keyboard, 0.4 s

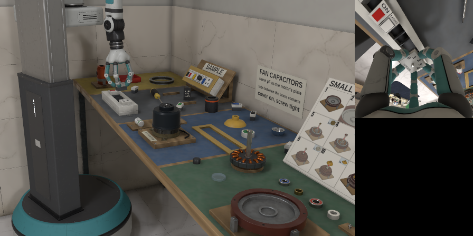R -237 429 1714, 10 99 -8, 47 -12 -88, 46, tips 0 -32 147, 28 -9 146, 17 24 147, -18 25 146, -28 -9 146. Base. Camera 544, 1 32 95, 100 -2 0

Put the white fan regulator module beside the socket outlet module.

> a9 f19 s4 i4 e3 j5 x15 middle 1 0 0
